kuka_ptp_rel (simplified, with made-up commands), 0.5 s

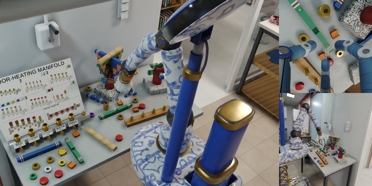R joints -11 14 -6 133 -22 15 92, 461 6 878, 32 -10 -94, 36 -91 22, 39, tips 0 -27 147, 24 14 147, -24 14 147. Torso joints 489. Base. Camera -528 791 1964, 56 -52 -64, -62 -78 9

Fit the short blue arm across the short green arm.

PTP_REL {A1 -6.75, A2 13.83, A3 -3.54, A4 -13.55, A5 -0.99, A6 1.36, A7 10.39}
GRIP(39.0)
